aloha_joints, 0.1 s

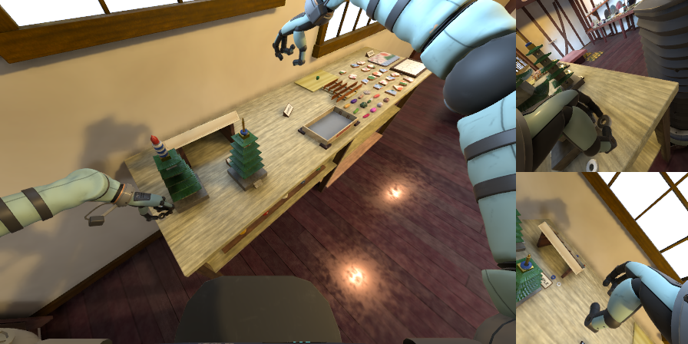R joints 107 41 -70 51 127 -81 12, 661 -81 394, 0 0 -100, 70 72 0, 22, tips 14 16 91, 14 63 92, 5 36 62. L joints 27 84 -46 108 134 -56 -39, 356 306 63, -24 -10 -97, -40 92 0, 10, tips 14 -23 90, 15 -54 91, 6 -37 57. Torso joints 238. Base. Head 0 46. Camera 142 2 595, 60 0 -80, 0 -100 0
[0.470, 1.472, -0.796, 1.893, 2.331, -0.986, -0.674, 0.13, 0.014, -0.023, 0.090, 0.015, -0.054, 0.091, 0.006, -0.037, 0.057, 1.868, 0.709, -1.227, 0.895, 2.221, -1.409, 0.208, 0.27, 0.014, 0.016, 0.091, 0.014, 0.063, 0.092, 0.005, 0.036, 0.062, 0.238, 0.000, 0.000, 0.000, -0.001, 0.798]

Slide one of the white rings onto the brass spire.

[0.484, 1.604, -0.738, 2.011, 2.379, -0.930, -0.552, 0.00, 0.015, -0.028, 0.088, 0.016, -0.048, 0.089, 0.006, -0.037, 0.056, 1.868, 0.708, -1.226, 0.894, 2.221, -1.409, 0.208, 0.27, 0.014, 0.016, 0.091, 0.014, 0.063, 0.092, 0.005, 0.036, 0.062, 0.238, 0.000, 0.000, 0.000, -0.001, 0.799]
